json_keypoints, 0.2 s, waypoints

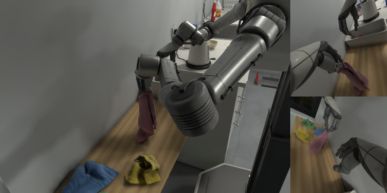R 482 1 293, 12 13 -99, 66 73 17, 33, tips 14 26 134, 25 75 135, 7 75 135, -11 76 132. L 504 200 291, 10 -14 -98, -57 80 -17, 0, tips 18 -45 133, 25 -62 136, 7 -59 134, -11 -56 131. Camera 139 1014 818, 35 -77 -54, -92 -38 -6
{"right": {"points": [468.2, -14.1, 410.9, 464.5, -18.5, 288.1, 499.5, 20.4, 297.2], "thumb": [14.5, 25.7, 134.5], "index": [25.2, 74.9, 135.4], "middle": [6.6, 75.3, 135.5], "ring": [-11.4, 75.6, 131.5]}, "left": {"points": [492.6, 217.5, 408.8, 498.7, 208.4, 288.9, 510.0, 192.3, 292.3], "thumb": [17.8, -45.5, 132.6], "index": [24.5, -62.3, 135.7], "middle": [6.6, -59.4, 134.2], "ring": [-11.0, -55.7, 131.2]}}

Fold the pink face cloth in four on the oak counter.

{"right": {"points": [462.4, -25.5, 411.0, 459.0, -29.4, 288.3, 493.8, 9.6, 297.5], "thumb": [14.4, 25.0, 134.7], "index": [25.3, 75.5, 135.5], "middle": [6.6, 75.5, 135.6], "ring": [-11.5, 75.8, 131.6]}, "left": {"points": [492.9, 217.7, 409.0, 498.8, 208.5, 289.0, 510.2, 192.5, 292.5], "thumb": [20.8, -72.3, 118.4], "index": [21.5, -43.1, 127.1], "middle": [6.2, -51.4, 130.2], "ring": [-11.1, -56.5, 131.2]}}
